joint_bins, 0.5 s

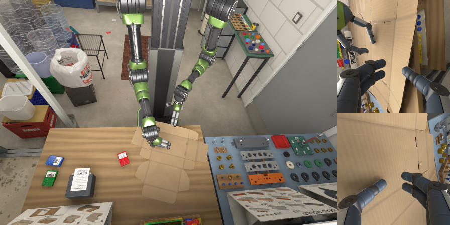R joints -10 13 64 6 -83 -62, 525 -43 831, 13 67 -73, 34 67 67, 28, tips 0 -22 145, 12 23 147, -12 23 147. L joints -41 -21 103 -4 -75 23, 363 32 858, 70 -24 -68, -63 23 -74, 30, tips 0 24 145, 12 -23 146, -12 -23 146. Torso joints 767. Base. Camera 927 -197 1853, -54 17 -82, 13 98 12

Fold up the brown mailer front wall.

128 128 128 128 128 128 125 128 128 128 128 128 128 128 128 128 124 133 107 123 152 135 60 128 128 128 128 128 128 128 128 128 128 128 128 128
